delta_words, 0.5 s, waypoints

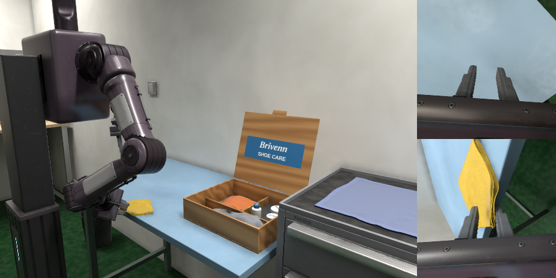R -324 499 1056, 26 57 78, -18 82 -54, 24. L -403 350 1389, 10 99 -10, -98 11 15, 31. Base. Camera 523, 0 21 98, 100 0 0

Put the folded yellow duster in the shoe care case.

R left 1 up 1 near 4 cw 1 close 24 L right 0 B500500500
